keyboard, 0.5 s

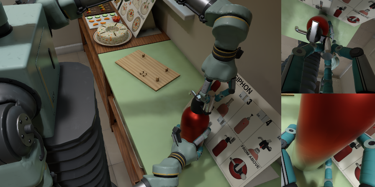R 209 750 553, 57 24 78, 81 0 -59, 110, tips 0 -77 146, 48 30 148, -47 29 148. L 215 516 532, 0 100 0, 95 0 -32, 23, tips 0 17 147, 17 -10 146, -18 -11 146. Base. Camera 850, 0 69 73, 100 0 0

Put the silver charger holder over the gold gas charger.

R> x15 L> a2 s1 e58 x15
